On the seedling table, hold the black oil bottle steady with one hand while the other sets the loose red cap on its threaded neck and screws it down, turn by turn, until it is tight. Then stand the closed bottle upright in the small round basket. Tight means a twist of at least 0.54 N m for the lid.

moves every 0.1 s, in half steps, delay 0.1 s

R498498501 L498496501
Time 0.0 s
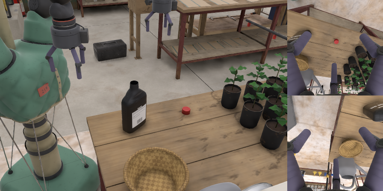C534 R446599431500600500544500590102e367501439 L524601528500600500544500590102e448512563

R498502501 L498500501
R498512501e506516498 L498510501e503518497
R497526499e504532499 L497528499e503534497
R496544499e504546499 L497544499e504548499
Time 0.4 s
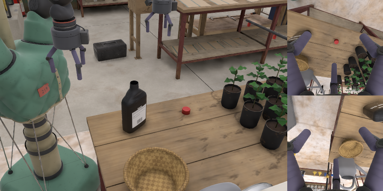C534 R447600431500600500544500590102e367501439 L524603528500600500544500590102e448512563

R497554499e506554498 L497556499e506554498
R498558501e508554497 L498556501e506556498
R498550501e506552498 L496550501e504554499
R496550501e504552499 L496548501e504554499
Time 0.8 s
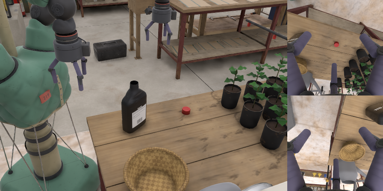C534 R447611431500600500544500590102e368510439 L524613528500600500544500590102e449521563

R498550501e504554499 L496550501e503556497
R498546501e504552499 L497546499e503554497
R497548499e504552499 L498548501e503554497
R498544501e504550499 L497544499e503550497
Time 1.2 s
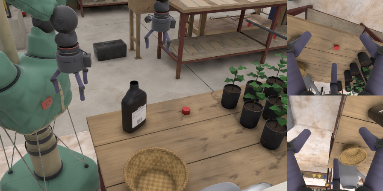C534 R446620431500600500544500590102e368520439 L524622528500600500544500590102e449530563

R498544501e504550499 L498544501e504552499
R498544501e504552499 L498542501e504552499
R498540501e500552500 L498540501e501554497
R497526499e500542500 L497528499e499542498
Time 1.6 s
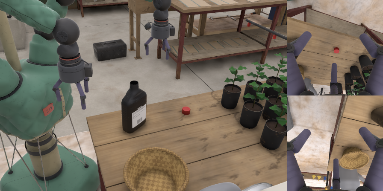C534 R446629431500600500544500590102e368528439 L524631528500600500544500590102e449539563

R497510499
hold
hold
R498500501
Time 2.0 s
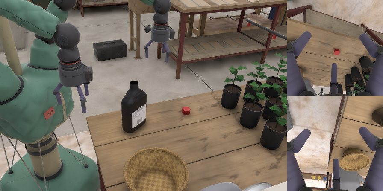C534 R446631431500600500544500590102e367533439 L524633528500600500544500590102e448544563

hold
hold
R501500502504498499500 L501500496500496500464
R504502505508498497500 L507504489500492500500
R511504507515496495500 L517512477500482500500
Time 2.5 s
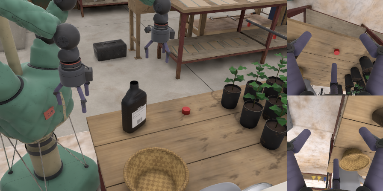C534 R446631431500600501543499590102e367533439 L524634528500600500543500590102e448544563

R517508511523492492500 L526520465499474498500
R522510515530490489500 L535528456499466498500
R526514518533488486500 L540532450499460498500
R528512520534488484500 L542534445499458498500
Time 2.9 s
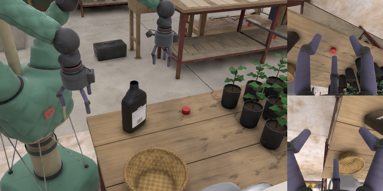C534 R449633433504599513539486591102e369535437 L528637522500600500530500596066e453549559

R530512519534488482500 L544534444499458498500
R530512519533490480500 L542534445499458498500
R532514518532490476500 L542534445499458498500
R532514518531492474500 L544534444497456499500
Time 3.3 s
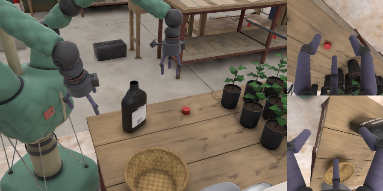C534 R455636437512593534530464588102e372538433 L536644512500600500503500600066e461558550

R532512518530492472500 L544534444497458499500
R532512518529494468500 L544534444499458498500
R533512520527496467500 L542536445499458498500
R535514520524498466500 L539538448499456498500
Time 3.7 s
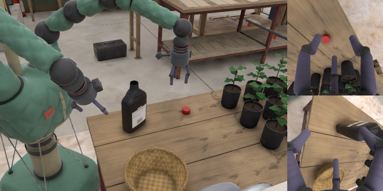C534 R461639440524582552518443580102e375542429 L545651502500600499477501597066e468570541

R536514519521500465500 L535544456499456498500
R538514518521502463500 L530554464499458498500
R538514518519504464500 L523560470499460498500
R536512519513504466500 L515562478499462498500
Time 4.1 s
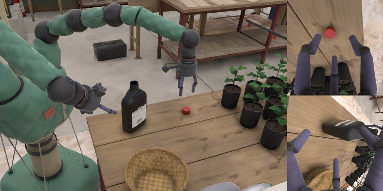C534 R468642443540566563504430571102e378547425 L552659493501600500451501587066e473586531

R531510516510506469500 L511556483499466498500
R524508513507506476500 L507542491499474498500
R513506508505504483500 L504526494499482498500
R506502504501502491500
